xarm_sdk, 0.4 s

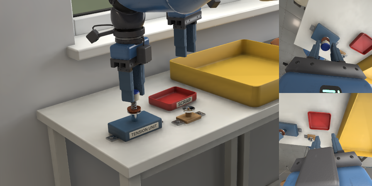R 549 -258 144, 0 0 -100, 0 -100 0, 40. L 572 -40 95, 0 0 -100, 6 -100 0, 37. Base. Camera 0 780 472, 52 -78 -35, -84 -54 -5
right.set_servo_cartesian([548.8, -258.0, 144.1, 180.0, 0.2, 0.0])
right.set_gripper_position(361)
left.set_servo_cartesian([571.6, -40.4, 95.3, 180.0, 0.3, 3.3])
left.set_gripper_position(334)
base.move(0.0, 0.0, 0.0)

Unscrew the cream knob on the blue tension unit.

right.set_servo_cartesian([548.8, -257.9, 144.1, 180.0, 0.2, 0.0])
left.set_servo_cartesian([572.1, -40.2, 94.5, 179.8, 0.3, -12.5])
base.move(-0.1, 0.0, 0.0)
